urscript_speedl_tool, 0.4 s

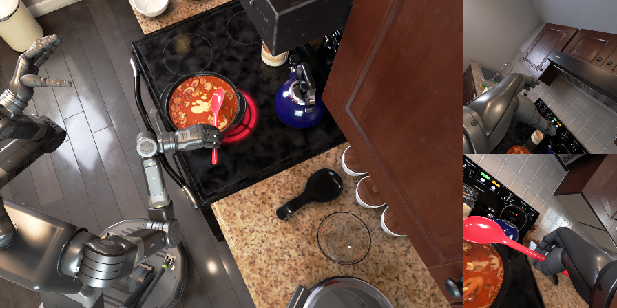R -106 1182 514, 66 73 15, 73 -68 9, 11, tips 15 32 124, 21 59 125, 4 58 125, -13 58 121, -28 59 109. L -460 818 564, 96 2 28, 26 33 -91, 96, tips 15 12 123, 21 -106 124, 4 -106 125, -13 -107 122, -28 -104 102. Camera 1344, -4 93 36, 100 4 0

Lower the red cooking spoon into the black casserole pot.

speedl(in_tool([0.075, -0.063, 0.028, -0.02, -0.27, -0.42]), a=5) # right
rq_move(255) # right
set_thumb([0.000, 0.000, 0.000]) # right
set_index([0.000, 0.000, 0.000]) # right
set_middle([0.000, 0.000, 0.000]) # right
set_ring([0.002, -0.002, 0.001]) # right
set_little([0.003, 0.001, 0.000]) # right
speedl(in_tool([0.000, 0.000, -0.001, 0.00, 0.00, 0.00]), a=5) # left
rq_move(0) # left
set_thumb([0.000, 0.000, 0.000]) # left
set_index([0.000, 0.000, 0.000]) # left
set_middle([0.000, 0.000, 0.000]) # left
set_ring([0.000, 0.000, 0.000]) # left
set_little([0.000, 0.000, 0.000]) # left
